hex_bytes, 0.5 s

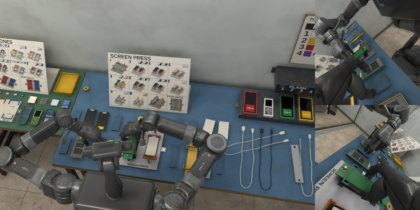R -220 1583 898, -2 100 3, -98 -3 19, 40, tips 15 19 124, 23 73 125, 7 74 125, -10 43 56, -22 41 51. L -398 1573 875, 2 100 0, -98 2 18, 61, tips 15 -9 125, 23 -84 125, 6 -85 126, -10 -40 66, -21 -39 59. Base. Camera 1635, -5 82 57, 100 6 0

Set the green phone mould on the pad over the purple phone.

7FF802818800800800BCE8008008008008008008008008008008008008008008008008008008008008005E9800800800800800800800800800800800800800800800800800800
